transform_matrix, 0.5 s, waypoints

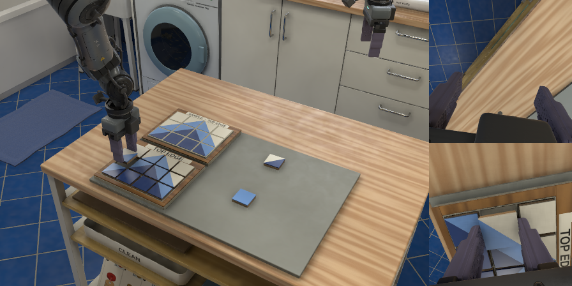R -218 -170 59, 0 -1 -100, 49 87 -1, 44. L 451 106 253, 0 0 -100, 0 -100 0, 94. Base. Camera 58 -1202 849, -3 81 -59, 100 4 0
right matrix: -0.870 0.493 -0.002 -0.218 0.493 0.870 -0.007 -0.170 -0.002 -0.007 -1.000 0.059; gripper: 0.044
left matrix: 1.000 0.000 0.000 0.451 0.000 -1.000 0.000 0.106 0.000 0.000 -1.000 0.253; gripper: 0.094
base: 0.000 0.000 0.000

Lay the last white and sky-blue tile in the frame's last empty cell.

right matrix: -0.871 0.492 -0.002 -0.218 0.492 0.871 -0.006 -0.169 -0.001 -0.007 -1.000 0.051; gripper: 0.039
